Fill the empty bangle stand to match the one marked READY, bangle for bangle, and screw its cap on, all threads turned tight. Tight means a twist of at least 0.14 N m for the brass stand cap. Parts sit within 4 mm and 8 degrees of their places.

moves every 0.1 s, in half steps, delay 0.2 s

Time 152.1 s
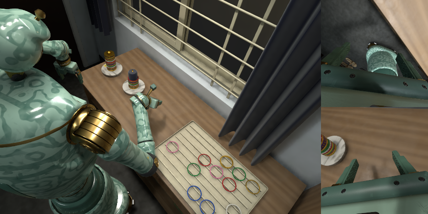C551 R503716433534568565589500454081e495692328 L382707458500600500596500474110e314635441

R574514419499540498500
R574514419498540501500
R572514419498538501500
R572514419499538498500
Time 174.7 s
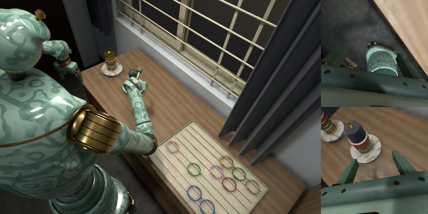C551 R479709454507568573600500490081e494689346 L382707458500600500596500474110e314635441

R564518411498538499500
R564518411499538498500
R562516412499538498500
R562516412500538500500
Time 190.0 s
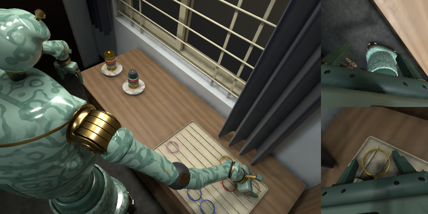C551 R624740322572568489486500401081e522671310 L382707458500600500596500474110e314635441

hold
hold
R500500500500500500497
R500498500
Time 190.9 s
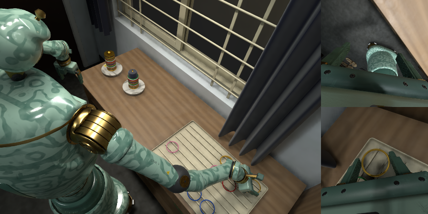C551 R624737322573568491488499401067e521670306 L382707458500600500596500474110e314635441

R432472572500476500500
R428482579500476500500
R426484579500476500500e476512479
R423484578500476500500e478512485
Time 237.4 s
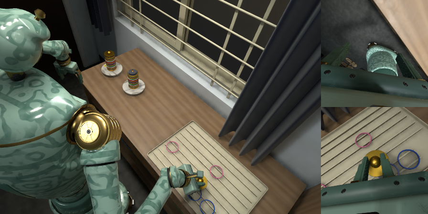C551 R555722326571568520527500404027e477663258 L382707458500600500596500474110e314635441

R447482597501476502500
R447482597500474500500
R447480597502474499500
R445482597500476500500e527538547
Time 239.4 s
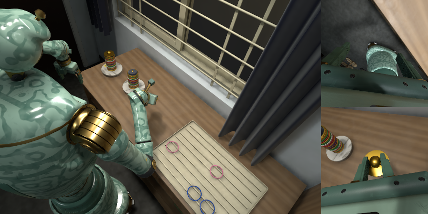C551 R498704431529568567592499462027e492693330 L382707458500600500596500474110e314635441

R444484595501476502500e487478584
R444486593501476502500e482474583
R444488593501476502500e484466581
R446492593502476501500e485460578
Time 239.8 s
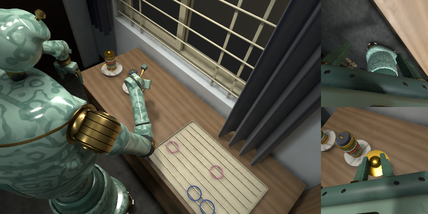C551 R485700455514569571598499481027e491689350 L382707458500600500596500474110e314635441

R448496592502476501500e482456575
R450500585501478502500
R461500564501484502500
R475500538502490501500
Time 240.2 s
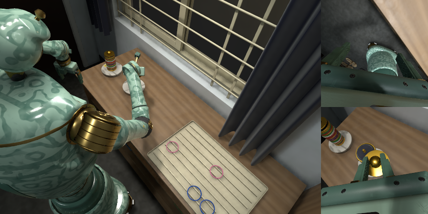C551 R473699476501568573600499500027e488680368 L382707458500600500596500474110e314635441

R488498518
hold
hold
R499500498
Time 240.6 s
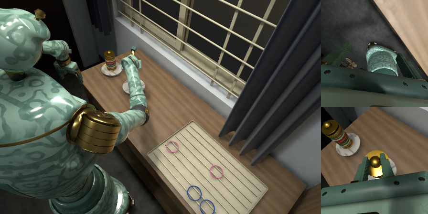C551 R467699486494568573600499508027e485674376 L382707458500600500596500474110e314635441

hold
hold
R499504496
R498512494
R499516496
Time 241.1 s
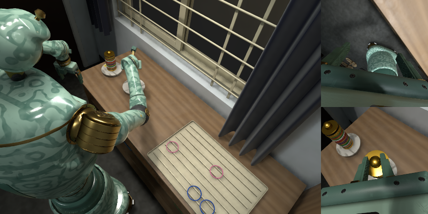C551 R467699486494568573600500508027e485674376 L382707458500600500596500474110e314635441

R499516498
R499514498
R499512498
hold
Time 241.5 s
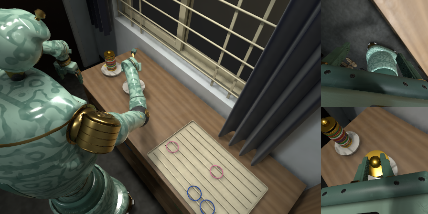C551 R467703485494568573600500508027e485675375 L382707458500600500596500474110e314635441

hold
R500508500498500501525
hold
hold
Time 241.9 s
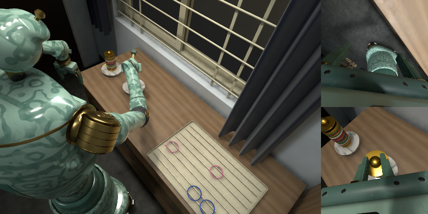C551 R467703485494568574600500508030e485675375 L382707458500600500596500474110e314635441

hold
R499498498
R499492498
R500484500
R500486500
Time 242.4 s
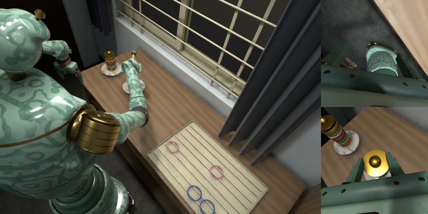C551 R467704485494568573600500508052e484675375 L382707458500600500596500474110e314635441

hold
hold
hold
R501498498 B500501500
R505498495 B501502500
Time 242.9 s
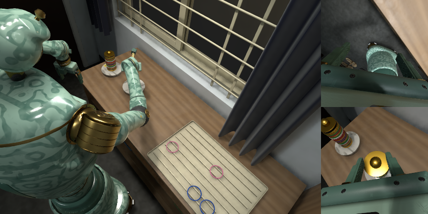C551 R467702485494568573600500508052e485675375 L382707458500600500596500474110e314635441

R506500492 B502504500
R508500490 B503506500
R511500487 B503507500
R512498484 B504509500
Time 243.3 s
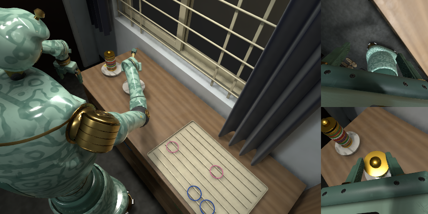C551 R467702485494568573600500508052e485675375 L382707459500600500596500474110e314635442

R514498482 B505510500
R516500481 B505511500
R517500479e509512481 B505512500
R519498478 B506513500
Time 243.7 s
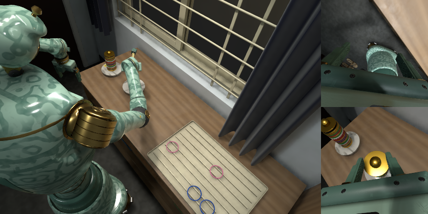C551 R467702485494568573600500508052e485677375 L379707463500600500596500474110e311635445

R519500477 B507514500
R519500477 B507514500
R521500476 B506514500
R522498474 B506515500
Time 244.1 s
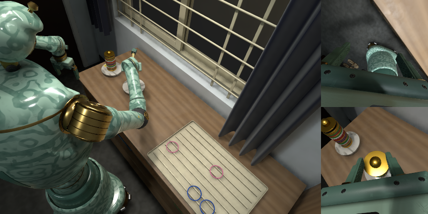C551 R467702485494568573600500508052e484679376 L375707468500600500596500474110e307635450

R520498474 B507515500
R519500478 B507514500
R519502478 B506513500
R519498477 B506513500
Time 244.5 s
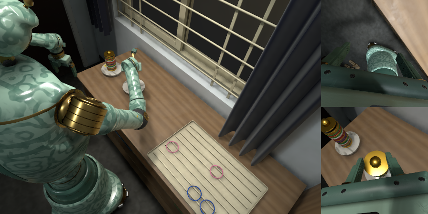C551 R467702485494568573600500508052e483681376 L370707473500600500596500474110e302635455

R517498479 B505512500
R514500484e506506484 B505511500
R512500484 B505510500
R512500484 B504508500
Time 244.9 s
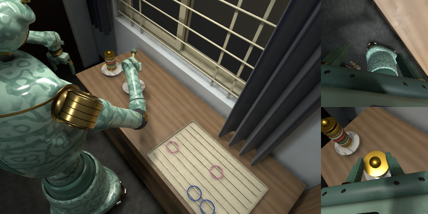C551 R467702485494568573600500508052e483681376 L366707478500600500596500474110e298635460

R511498487 B503507500
R508498490 B502505500
R505500495 B501503500
B501502500
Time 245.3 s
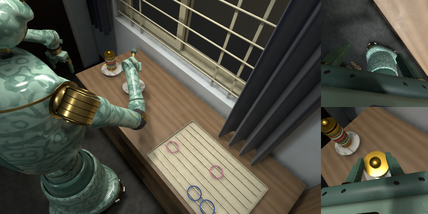C551 R467702485494568573600500508052e482682376 L364707480500600500596500474110e296635463

R501498498
hold
hold
R499498498492500500500
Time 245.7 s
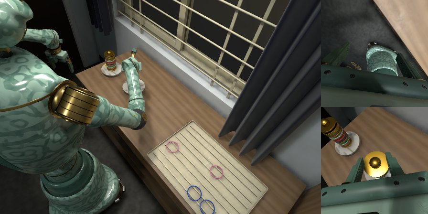C551 R467702485494568573600500508052e482682376 L363707481500600500596500474110e295635464

R499500498483500498500
R499502498474500496500
R499500498468500496500
R499500498464500497500
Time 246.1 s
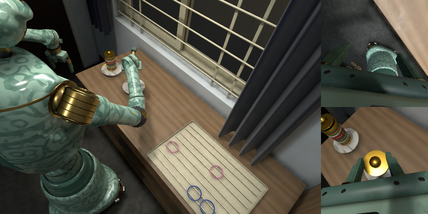C551 R467702485495574567600500508052e482681379 L363707481500600500596500474110e295635464

R499500498464500497500
R499500496464500497500
R499500496464500497500
R499498496464500497500
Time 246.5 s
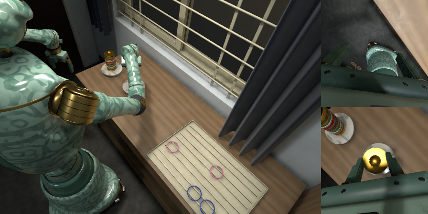C551 R467703485496589545600500508052e481674390 L363707481500600500596500474110e295635464

R499498496466500496500
R499500496466500496500
R499500496466500496500
R499498496472500497500
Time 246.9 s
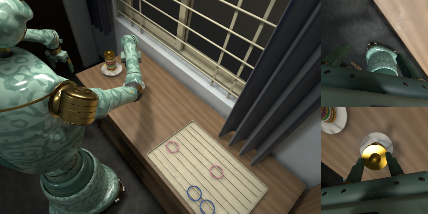C551 R467703484498598520600500508052e477665401 L363707481500600500596500474110e295635464

R499498496479500499500
R499498496489500499500
hold
R500500500500500500500
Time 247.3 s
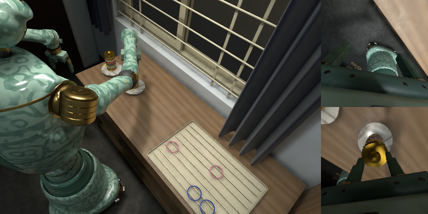C551 R467703483499600500600500508052e470655411 L363707481500600500596500474110e295635464

R502500499
hold
R499500498500500500488
R500502500
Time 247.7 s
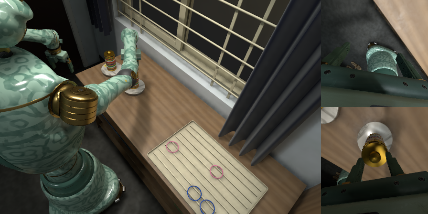C551 R467703483500600500600500508052e470655411 L363707481500600500596500474110e295635464

R501506502
R502508501
R502508499
hold
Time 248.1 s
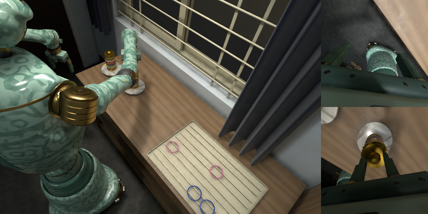C551 R467704484500600500600500508040e469654412 L363707481500600500596500474110e295635464

hold
R500500500500500500483
hold
hold
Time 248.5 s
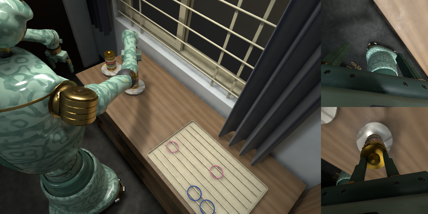C551 R468705484500600500600500508040e469655412 L363707481500600500596500474110e295635464

hold
R502498499502506499494
R502498499500544500500
R502498499500584500500
R502498499500600500500
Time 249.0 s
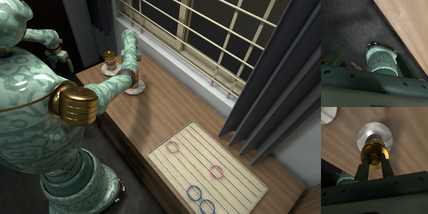C551 R467705484500600500600500507027e469655412 L363707481500600500596500474110e295635464

R500498500500602500500
R500498500500602500500
R500498500500604500500
R500498500500604500500
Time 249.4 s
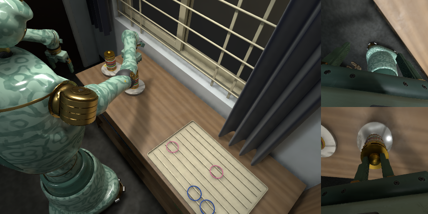C551 R468705484500600500580500441027e468655412 L363707481500600500596500474110e295635464

R500498500500602500500
R498498501500602500500
R499498502500602500500
R499498502500602500500
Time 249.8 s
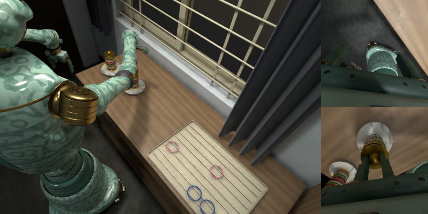C551 R468705483500600500514500401027e467657412 L363707481500600500596500474110e295635464

R499498502500604500500
R499498502500604500500
R499498502501602502500
R501498502502602501500
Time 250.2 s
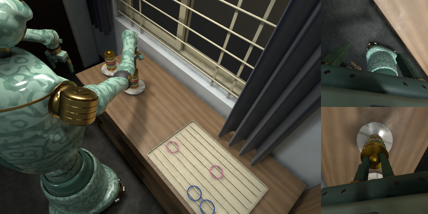C551 R468705483500600500448500414027e464657412 L363707481500600500596500474110e295635464

R499498502502604499500
R499498504502604499500
R501498504502602499500
R501498502502602499500
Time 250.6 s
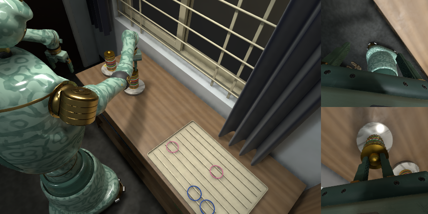C551 R468705483500600499401500486027e462658412 L363707481500600500596500474110e295635464

R501498502502602499500
R501498504500604500500
R501498502500604500500
R501498502502602499500
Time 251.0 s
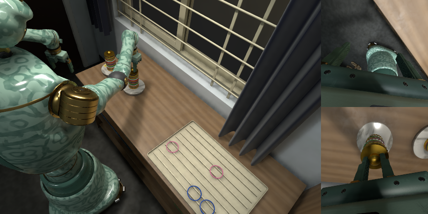C551 R468705483500600500420500560027e459659413 L363707481500600500596500474110e295635464

R501498502502598499500
R502498501502580499500
R502498501502558499500
R502498501500532500500
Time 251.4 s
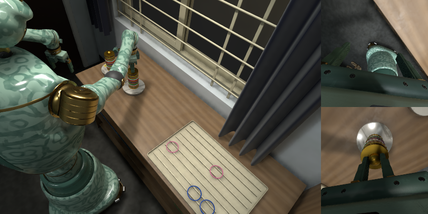C551 R467705484500600499485500599027e455659413 L363707481500600500596500474110e295635464

hold
hold
R502498499501498498511
Re508502498
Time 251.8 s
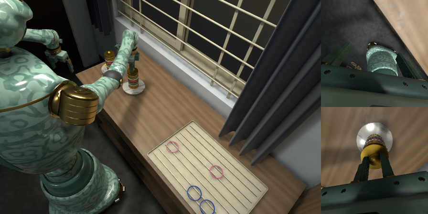C551 R467705484499600500513501599027e453659414 L363707481500600500596500474110e295635464

hold
hold
R500500500501494502500
R500500500500456500500
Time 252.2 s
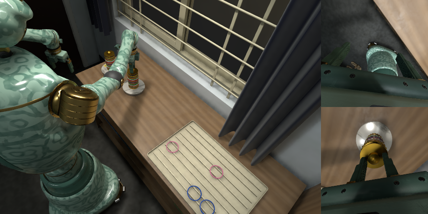C551 R468705484500600500512500599038e454659413 L363707481500600500596500474110e295635464

R500498500500416500500
R500498500500400500500
R499498498500398500500
R499498498500398500500
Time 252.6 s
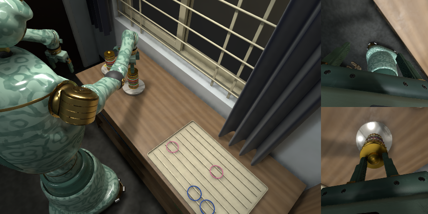C551 R468705484500600500480500598038e456659413 L363707481500600500596500474110e295635464

R499500498500398500500
R500500500500398500500
R502498499500398500500
R499498498500398500500
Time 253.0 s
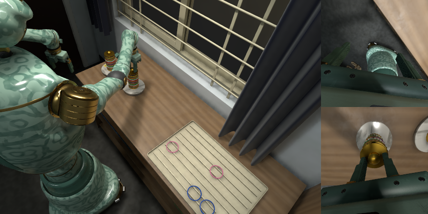C551 R467705484500600500416500555038e458659413 L363707481500600500596500474110e295635464

R499498498500398500500
R500498500500396500500
R500498500500396500500e520494499
R500500500500398500500
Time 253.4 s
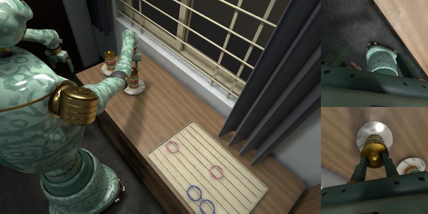C551 R468705484500600500402500480038e461658412 L363707481500600500596500474110e295635464

R499500498500398500500
R499498498500398500500
R500498500500398500500
R500500500500398500500
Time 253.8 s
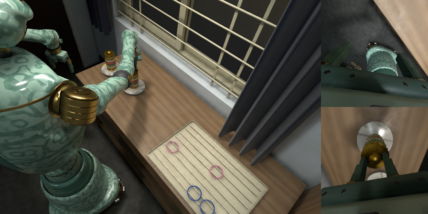C551 R468705484500600500446500416038e464657412 L363707481500600500596500474110e295635464

R500500500500398500500
R500498500500396500500
R499498498500396500500
R499498498500398500500
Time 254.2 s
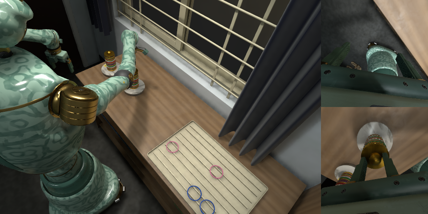C551 R468705484500600500521500402038e466656412 L363707481500600500596500474110e295635464

R500498500501398502500
R500500500501398502500
R499500498502402499500
R500498500502420499500
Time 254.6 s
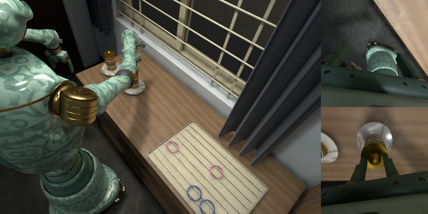C551 R467705484500600500584500446038e468655412 L363707481500600500596500474110e295635464

R502498499500442500500
R500498500500470500500
R499500498500490500500
hold
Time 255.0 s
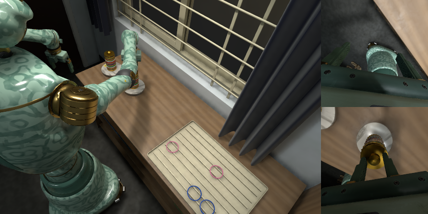C551 R468705484500600500600500500038e469655412 L363707481500600500596500474110e295635464

R499500498500502500485
hold
R500498500500500500500
hold
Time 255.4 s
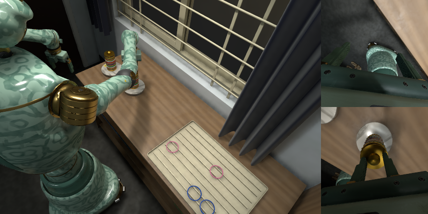C551 R468705484500600500600500508029e469655412 L363707481500600500596500474110e295635464

R500498500500508500500
R500498500500544500493
R502498499500582500504
R500498500500600500500
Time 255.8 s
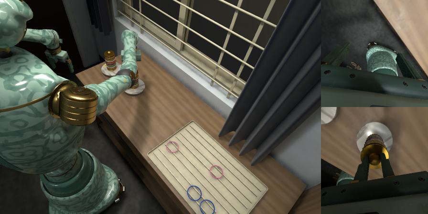C551 R467705484500600500600500506027e469655412 L363707481500600500596500474110e295635464

R500498500500602500500
R500498500500602500500
R500498500500602500500
R500498500500602500500
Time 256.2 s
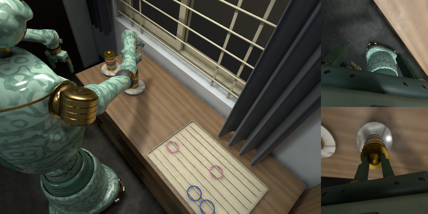C551 R468705484500600500580500440027e467656412 L363707481500600500596500474110e295635464

R498498501500604500500
R498498501500604500500
R498498501500602500500
R499498502500602500500
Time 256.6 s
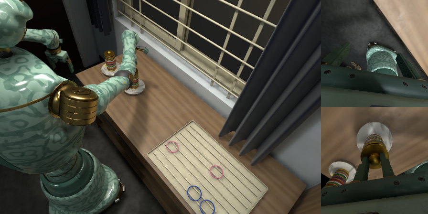C551 R468705484500600500524500403027e466657412 L363707481500600500596500474110e295635464

R499498502500602500500
R499498502502602499500
R499498502502604499500
R499498502502604499500e496500501
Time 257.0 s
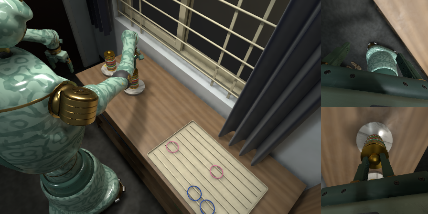C551 R468705483500600499440499420027e464657412 L363707481500600500596500474110e295635464

R501498502502602499500
R501498502501602502500
R501498502500604500500
R501498502502604499500
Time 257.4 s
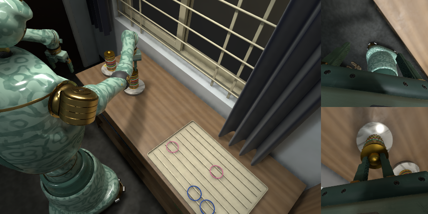C551 R467705483500600499403500476027e462658412 L363707481500600500596500474110e295635464

R500498500502602499500
R500498500500602500500
R500498500500602500500
R500498500500602500500
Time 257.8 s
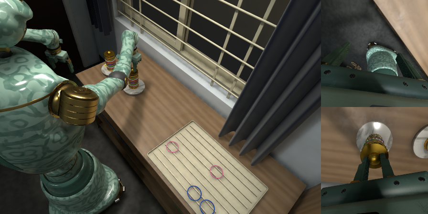C551 R467705484500600500415500552027e459659412 L363707481500600500596500474110e295635464

R500498500500600500500
R500498500500580500500
R498498501500556500500
R498498501500530500500
